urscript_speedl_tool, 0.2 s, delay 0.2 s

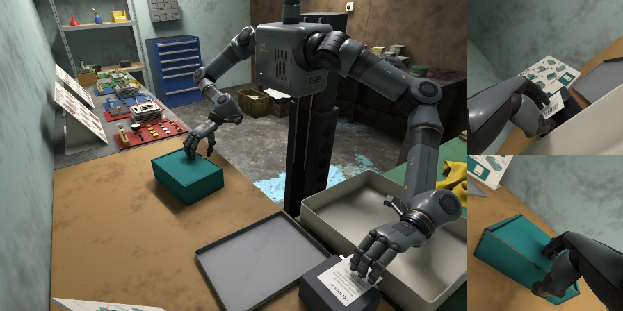R -153 511 899, -21 96 -16, -75 -26 -61, 58, tips 17 9 124, 27 84 125, 6 85 125, -16 85 121. L 260 515 377, -52 79 -31, 69 61 40, 29, tips 17 -25 123, 26 -70 124, 6 -71 124, -15 -69 121. Base. Camera 597, -2 50 86, 100 5 0

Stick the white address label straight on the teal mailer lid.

speedl(in_tool([0.000, 0.000, 0.000, 0.00, 0.00, 0.00]), a=5) # right
rq_move(106) # right
set_thumb([0.000, 0.000, 0.000]) # right
set_index([0.000, 0.000, 0.000]) # right
set_middle([0.000, 0.000, 0.000]) # right
set_ring([0.000, 0.000, 0.000]) # right
speedl(in_tool([0.001, 0.000, -0.003, 0.07, -0.01, 0.01]), a=5) # left
rq_move(201) # left
set_thumb([-0.012, 0.108, 0.039]) # left
set_index([0.002, -0.051, 0.019]) # left
set_middle([0.000, -0.026, 0.011]) # left
set_ring([0.001, 0.007, 0.000]) # left
set_base([0.000, 0.000, 0.00])
